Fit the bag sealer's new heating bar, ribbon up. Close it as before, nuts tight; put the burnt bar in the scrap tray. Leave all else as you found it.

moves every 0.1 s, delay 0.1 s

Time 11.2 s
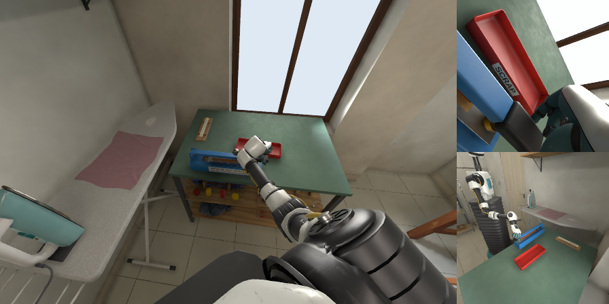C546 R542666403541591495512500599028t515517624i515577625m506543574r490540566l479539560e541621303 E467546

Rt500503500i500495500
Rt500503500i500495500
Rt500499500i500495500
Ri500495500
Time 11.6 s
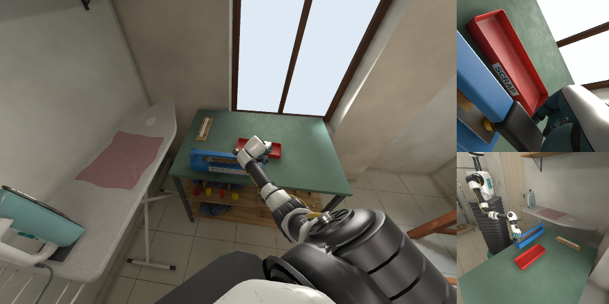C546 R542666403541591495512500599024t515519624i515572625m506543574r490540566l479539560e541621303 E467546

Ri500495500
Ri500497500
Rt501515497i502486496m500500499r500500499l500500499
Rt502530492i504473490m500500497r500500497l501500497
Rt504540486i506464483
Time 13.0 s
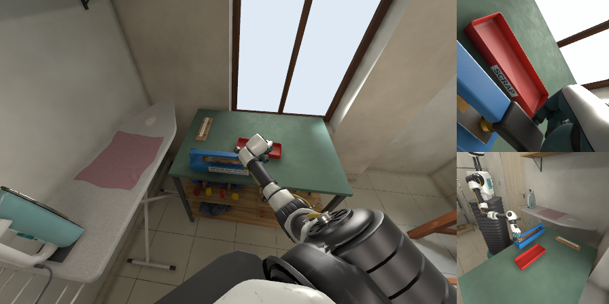C546 R542663402536593496512500599019t515520624i515566625m506544566r490540559l479539553e544620302 E467546

R500488499500500504500i507464483m500501498r500501499l500501499
hold
R500496499500500501500
Rm500501499r499501499l500501499
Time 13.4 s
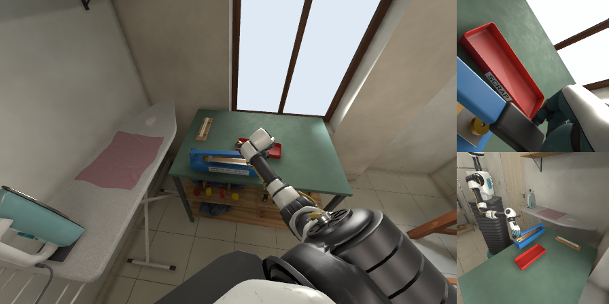C546 R542658403532595496512500599020t515521624i515567625m506544563r490541557l479541552e547619304 E467546

hold
R499496499t503537487i506466485r499501499
R499490498500500503500t503533489i505469487r500502499
R498480499501500506500t503530491i505472489
R497466499502500510500t503528492i504473490
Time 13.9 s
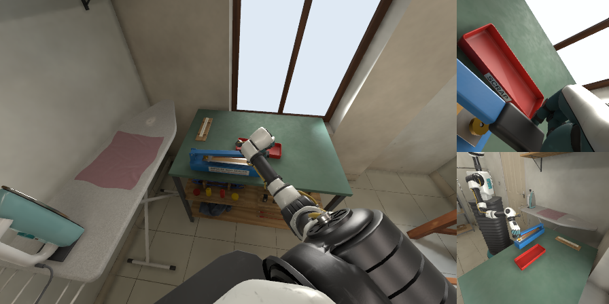C546 R542656403530595496513500599020t515521624i517567625m506545562r490543556l478542551e548619304 E467546

R493454500502500514500t501527492i500474490
R488445500502499518500t500526492i496475490
R486440501502499519500t502525493i500476491
R484438501502500520500t505525494i502477492
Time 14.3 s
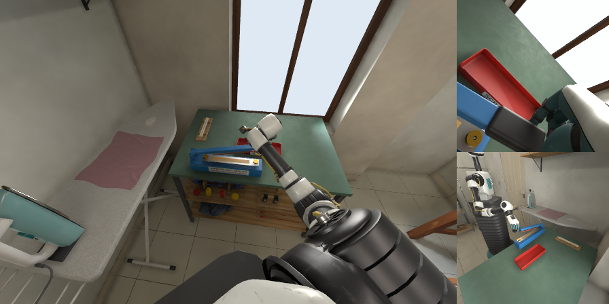C546 R539640403512599499513500599020t514521624i517567626m506545562r490543555l478542551e557614306 E467546

R480439501502500521500t505524494
R476442502503500521500
R473444502503500520500
R470447502502500520500i504478492
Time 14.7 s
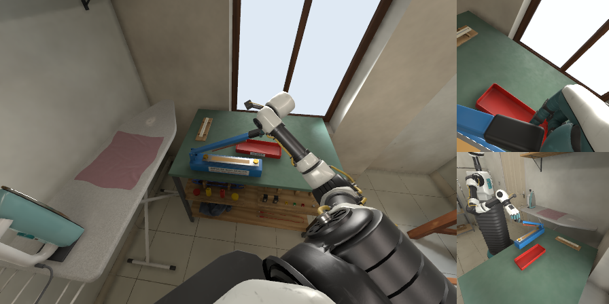C546 R530618404486599502513500599021t514520624i515567625m506545562r490543555l478542551e568603312 E467546

R467448503502500520500
R464451503502500520500
R460454503503500520500
R458457504503500520500
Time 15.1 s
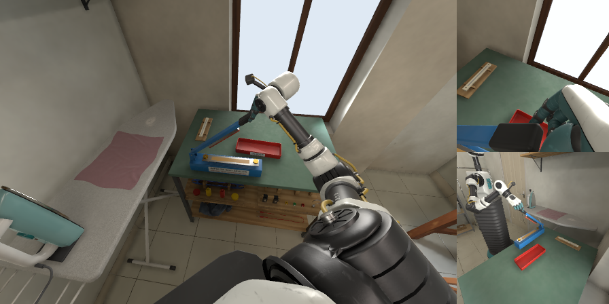C546 R516599406461592504513501599020t516521624i515568625m506545562r490543555l478542551e568597318 E467546

R455460504503500521500t502523495i503477493
R453464504503500521500
R451467505503500520500
R448471505502500520500
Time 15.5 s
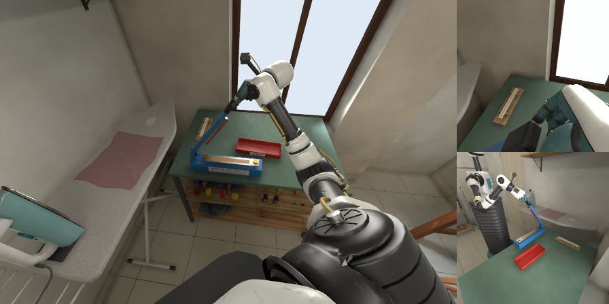C546 R499584408438578508512500599020t516521624i514568626m506545562r490543555l478542551e557598323 E467546

R446474505502500520500
R445479505503500520500
R444482505503500520500
R443486505503500520500
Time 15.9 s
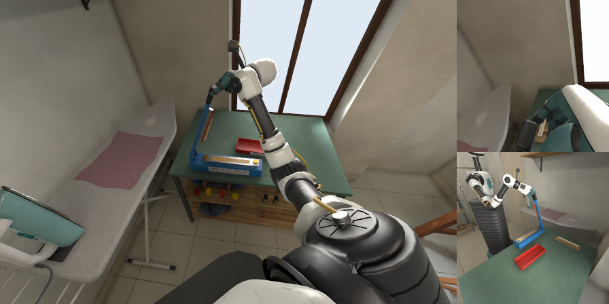C546 R478574411420559510512500599020t516521625i514568626m506545562r490543555l478542551e539601326 E467546

R442490506502500520500
R441494506503500520500
R441497505503501520500
R440502505503501520500
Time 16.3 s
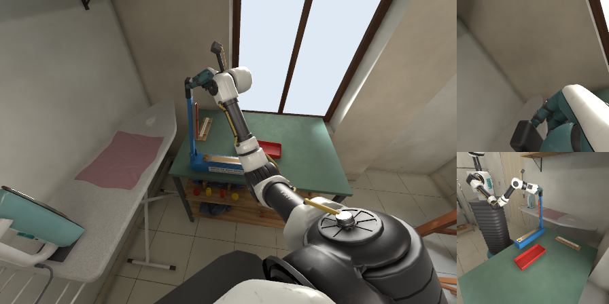C546 R456570414407536511512500599020t516522625i514569626m506545562r490543555l478542551e520603324 E467546

R440505505502500519500t501521494
R443508505502500518500
R449510504502500517500
R461510503502501514500
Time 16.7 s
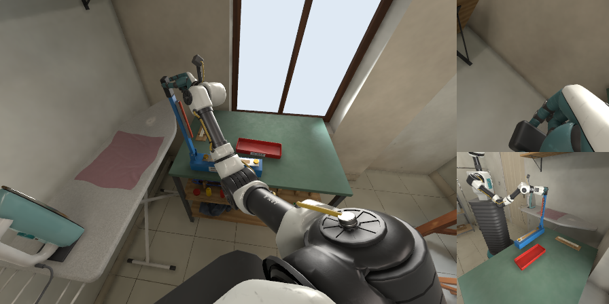C546 R434571416401513511512501599020t516522624i514569626m506545562r490543555l478542551e504604319 E467546

R473508501502501510500
R486504500
hold
hold
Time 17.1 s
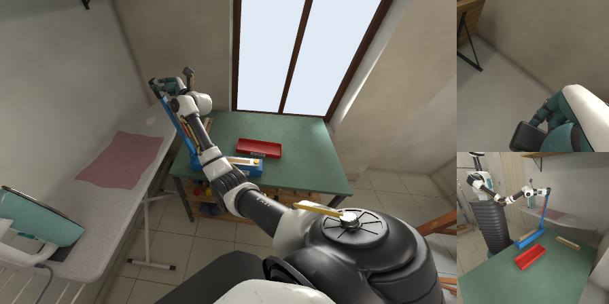C546 R424573417401501512512501599020t516522624i514569626m506545562r490543555l478542551e496602316 E467546

R501500498
hold
Rt500511498i502488497
Rt499500500i500499500
Rt500498500i500502500
Rt500495500i500503500
Rt500489500i500510500m500499503r500499502l500499501
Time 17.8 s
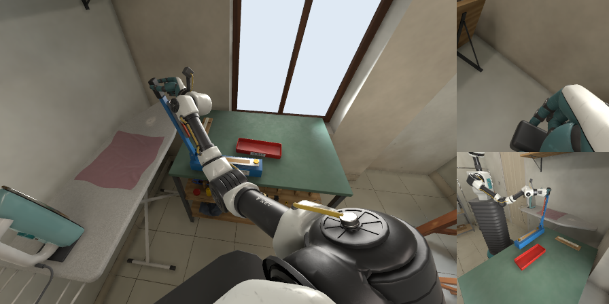C546 R424573417401500512512501599023t515521624i514572626m506545562r490543555l478542551e496602316 E467546

Rt500482500i501521499m500499506r500496503l501497503
Rt500487500i501519499r500499505l500499504
Ri501509499m500500506r500499504l500499503
Rm500500506r500500507l500501504
